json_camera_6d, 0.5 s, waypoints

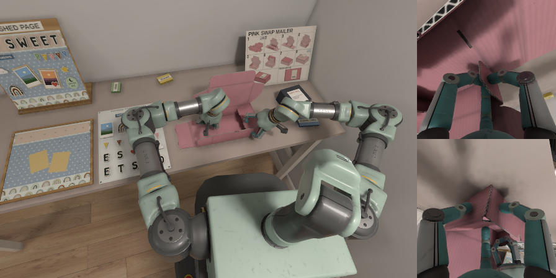R 203 -61 957, -36 18 92, -80 44 -40, 55, tips 0 -37 144, 30 17 144, -31 16 143. L -3 -77 975, -14 25 96, -96 21 -19, 0, tips 0 10 131, 4 -5 131, -6 -5 132. Base. Camera 822, 7 -52 -85
{"right": {"position": [0.203, -0.061, 0.957], "rotation": [0.479, 0.878, 0.013, -0.801, 0.443, -0.403], "gripper": 0.055, "thumb": [0.000, -0.037, 0.144], "index": [0.030, 0.017, 0.144], "middle": [-0.031, 0.016, 0.143]}, "left": {"position": [-0.003, -0.077, 0.975], "rotation": [0.248, 0.945, -0.213, -0.959, 0.208, -0.193], "gripper": 0.000, "thumb": [0.000, 0.010, 0.131], "index": [0.004, -0.005, 0.131], "middle": [-0.006, -0.005, 0.132]}, "base": [0.000, 0.000, 0.000]}

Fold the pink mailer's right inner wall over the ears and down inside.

{"right": {"position": [0.225, -0.053, 0.978], "rotation": [0.738, 0.675, 0.008, -0.629, 0.693, -0.352], "gripper": 0.042, "thumb": [0.000, -0.036, 0.144], "index": [0.030, 0.017, 0.144], "middle": [-0.029, 0.016, 0.143]}, "left": {"position": [-0.006, -0.068, 0.987], "rotation": [0.246, 0.942, -0.230, -0.959, 0.202, -0.198], "gripper": 0.011, "thumb": [0.000, -0.007, 0.119], "index": [-0.014, 0.008, 0.111], "middle": [0.014, 0.008, 0.111]}, "base": [0.000, 0.000, 0.000]}
